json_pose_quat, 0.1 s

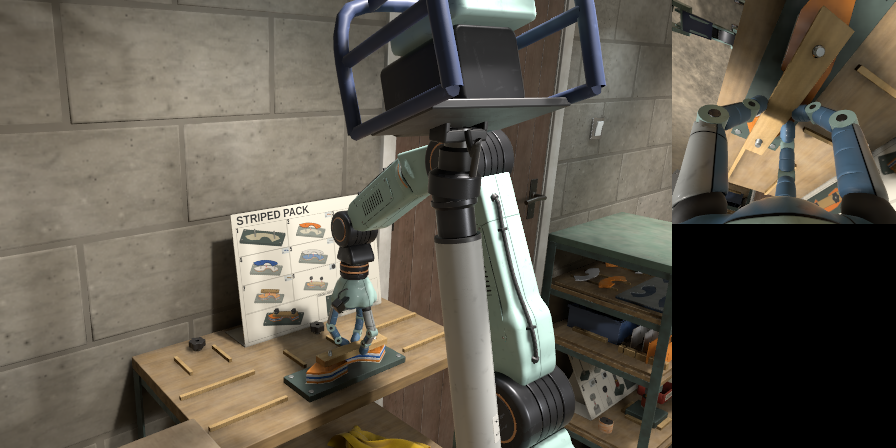R 365 -83 906, -6 3 -100, 98 -16 -6, 25, tips 0 -29 147, 11 12 143, -11 12 143. Base. Camera -340 767 1480, 64 -72 -27, -74 -67 2
{"arm": {"position": [0.365, -0.083, 0.906], "rotation": [0.029, -0.763, -0.646, 0.014], "gripper": 0.025, "thumb": [0.000, -0.029, 0.147], "index": [0.011, 0.012, 0.143], "middle": [-0.011, 0.012, 0.143]}, "base": [0.000, 0.000, 0.000]}

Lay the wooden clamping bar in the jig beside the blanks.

{"arm": {"position": [0.365, -0.083, 0.904], "gripper": 0.010, "thumb": [0.000, -0.013, 0.141], "index": [0.007, 0.004, 0.139], "middle": [-0.007, 0.004, 0.139]}}
